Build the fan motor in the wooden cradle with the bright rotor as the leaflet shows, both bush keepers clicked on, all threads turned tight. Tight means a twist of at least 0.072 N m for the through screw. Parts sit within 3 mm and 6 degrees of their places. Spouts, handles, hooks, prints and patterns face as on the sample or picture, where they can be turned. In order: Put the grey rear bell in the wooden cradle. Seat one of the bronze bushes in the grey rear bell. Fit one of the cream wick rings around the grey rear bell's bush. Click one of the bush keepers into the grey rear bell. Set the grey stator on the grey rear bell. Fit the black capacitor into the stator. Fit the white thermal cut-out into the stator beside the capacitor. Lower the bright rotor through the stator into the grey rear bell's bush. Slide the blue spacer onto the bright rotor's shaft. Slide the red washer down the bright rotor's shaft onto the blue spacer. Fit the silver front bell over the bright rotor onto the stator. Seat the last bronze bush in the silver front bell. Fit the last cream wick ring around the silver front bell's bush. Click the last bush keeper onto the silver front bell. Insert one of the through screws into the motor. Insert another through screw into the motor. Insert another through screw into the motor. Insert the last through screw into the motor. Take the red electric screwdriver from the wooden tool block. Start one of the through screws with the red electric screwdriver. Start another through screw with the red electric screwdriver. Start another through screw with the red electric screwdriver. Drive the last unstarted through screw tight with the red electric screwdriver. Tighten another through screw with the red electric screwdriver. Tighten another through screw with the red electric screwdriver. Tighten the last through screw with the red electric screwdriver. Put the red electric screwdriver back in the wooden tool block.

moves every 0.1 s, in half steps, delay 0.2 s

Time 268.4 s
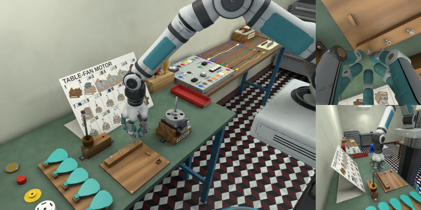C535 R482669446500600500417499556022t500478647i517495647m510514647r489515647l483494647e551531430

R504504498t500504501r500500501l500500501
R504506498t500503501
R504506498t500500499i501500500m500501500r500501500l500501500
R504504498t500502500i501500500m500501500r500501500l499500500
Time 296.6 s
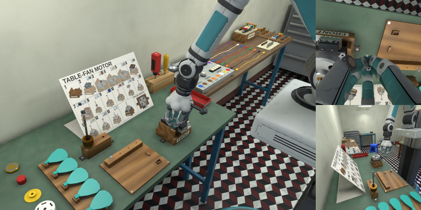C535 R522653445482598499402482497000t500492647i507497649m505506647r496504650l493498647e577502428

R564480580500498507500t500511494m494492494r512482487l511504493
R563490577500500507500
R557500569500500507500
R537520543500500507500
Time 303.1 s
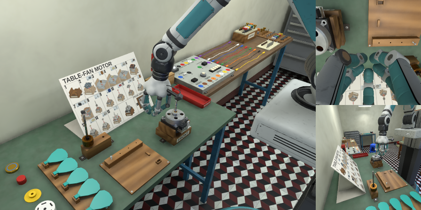C535 R497642445488599501401488512016t500484647i516495647m509513646r491513647l484495647e572505426

R426552453499508495500
R426552453499510495500
R426552453499510495500
R427552454499508495500
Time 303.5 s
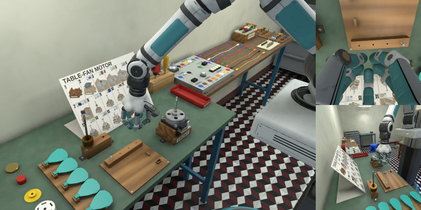C535 R480653435494600501402493519016t500484647i516495647m509513646r491513647l484495647e557519423

R432548457499508495500
R448536466499506497500
R463524476498504499500
R484512488
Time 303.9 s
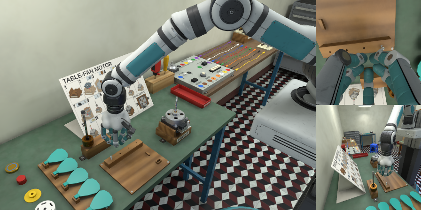C535 R464664425499600500403499526016t500484647i516495647m509513646r491513647l484495647e545538418

R498502496
hold
hold
R505516496
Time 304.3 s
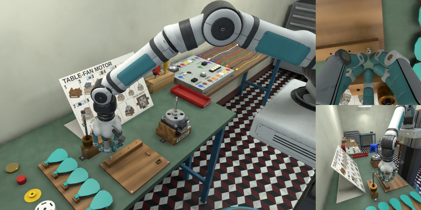C535 R459668421500600500404500527016t500484647i516495647m510513646r491513647l484495647e542546417

R508532491
R510534492
R506526494
R505524499
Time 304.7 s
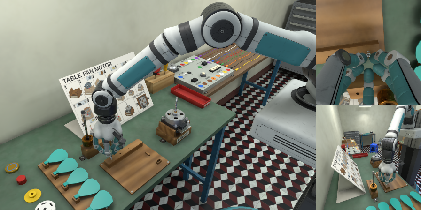C535 R460672421500600500404500527016t500484647i516495647m510513646r491513647l484495647e542548416

R504522500
hold
R503502499
hold
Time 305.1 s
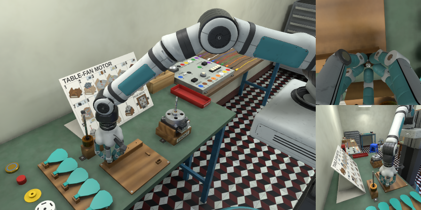C535 R460678420500600500404500527016t500484647i516495647m510513646r491513647l484495647e541551416

hold
Rt500502500i498500500m499499500r501498500l502500500
Rt500505500i495501500m497496500r503495500l505501500
Rr502497500
Rt500505500i495502500m497496500r500500499l505502500
R504498500500502500500t500505500i494502500m497496500l506502500
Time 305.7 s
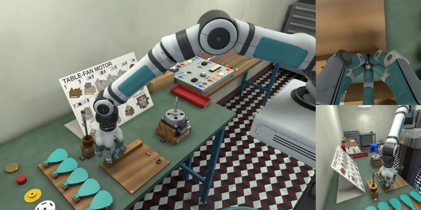C535 R460678420500600500404500527014t500485647i514495647m509512647r491513647l486495647e540552416

Rt500506500m497496500
Rt500501499i492502501m498498499l508502501
R502500501t500503498i495502497m497495497r502496499l506502498
Rt500507496i490503493m494491494r506491496l510503493
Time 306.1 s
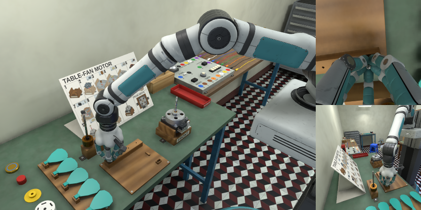C535 R460678420500600500404500528009t500490648i510497648m506509648r491513647l490497648e541551416

Rt500511494i486505488m492487491r509488493l514505488
Rm491489492
Ri487504491l512505491
Ri487503492m492491493
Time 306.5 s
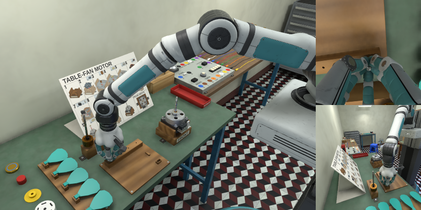C535 R460678420500600500404500528003t500492646i508498647m506507647r493509646l493497647e540552416

Rl513503492
hold
R502494501i488504493
R502478501
R502462501
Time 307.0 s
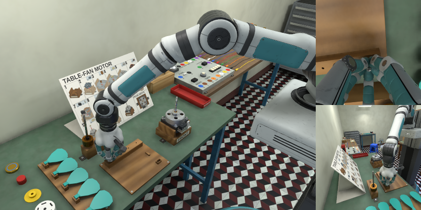C535 R460678420500600500404500528000t500493646i507498646m504507646r495508645l493498646e540552416

R502456501
R502460501
R503476499i490503494l514503491
Rl515504491
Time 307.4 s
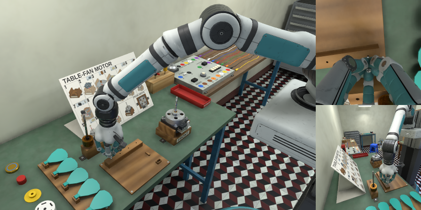C535 R460672420500600500404500528000t500494645i506498646m504507646r495508645l493497647e542547416

R503498499i491503494l514503491
Rr506493495
R506496501l515503491
R524492510503500499500i491503495l515504490
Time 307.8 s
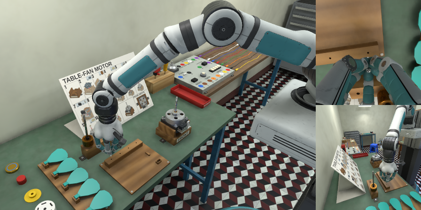C535 R460670420500600500404500528000t500494645i506498646m504507646r495508645l493497647e542546416

R543486521504500500500m492491494
R565480532506500501500r506493494
R580478538506500501500
R589478542506500501500m492491493l515503490
